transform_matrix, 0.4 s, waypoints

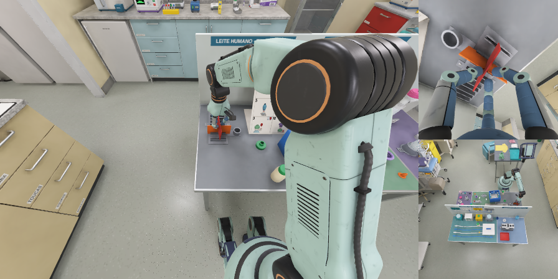R 500 141 88, 3 -3 -100, -4 100 -4, 19, tips 0 -20 146, 14 8 146, -14 9 146. Base. Head -3 55. Camera 52 207 593, 57 -3 -82, -5 -100 0
matrix: -0.999 -0.039 0.029 0.500 -0.040 0.999 -0.035 0.141 -0.028 -0.036 -0.999 0.088; gripper: 0.019; thumb: 0.000 -0.020 0.146; index: 0.014 0.008 0.146; middle: -0.014 0.009 0.146
base: 0.000 0.000 0.000
head: -0.050 0.958

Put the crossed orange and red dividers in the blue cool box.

matrix: -0.967 0.253 0.022 0.500 0.252 0.967 -0.029 0.135 -0.028 -0.022 -0.999 0.104; gripper: 0.018; thumb: 0.000 -0.017 0.146; index: 0.014 0.008 0.147
